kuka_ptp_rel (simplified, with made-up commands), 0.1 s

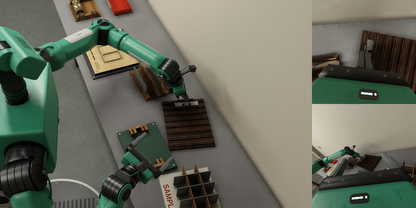R joints 17 41 -6 143 -122 52 26, 491 -154 290, 68 72 -10, 66 -67 -33, 110. L joints 71 50 -79 97 -122 71 49, 689 287 42, 42 0 -91, -1 -100 0, 0. Torso joints 579. Base. Camera 380 -934 1399, 9 66 -75, 99 -13 1

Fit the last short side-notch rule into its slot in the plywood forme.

L: PTP_REL {A1 0.37, A2 0.05, A3 0.21, A4 0.24, A5 0.32, A6 0.52, A7 -0.04}
L: GRIP(0.0)
